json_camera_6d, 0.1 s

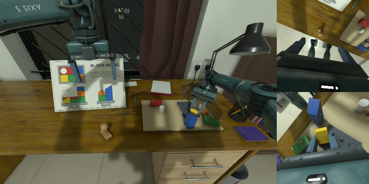R 311 101 590, -46 89 -1, -73 -38 57, 34. L -149 -52 390, 0 83 56, 98 -12 18, 110. Base. Camera 1209, 0 -83 -56
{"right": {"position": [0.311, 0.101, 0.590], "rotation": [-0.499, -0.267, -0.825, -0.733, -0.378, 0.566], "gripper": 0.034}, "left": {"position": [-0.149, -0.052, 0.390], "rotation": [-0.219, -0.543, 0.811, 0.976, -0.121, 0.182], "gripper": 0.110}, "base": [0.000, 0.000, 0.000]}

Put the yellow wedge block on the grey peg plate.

{"right": {"position": [0.311, 0.093, 0.585], "rotation": [-0.500, -0.265, -0.824, -0.733, -0.378, 0.566], "gripper": 0.026}, "left": {"position": [-0.149, -0.052, 0.390], "rotation": [-0.219, -0.543, 0.811, 0.976, -0.122, 0.182], "gripper": 0.110}, "base": [0.000, 0.000, 0.000]}
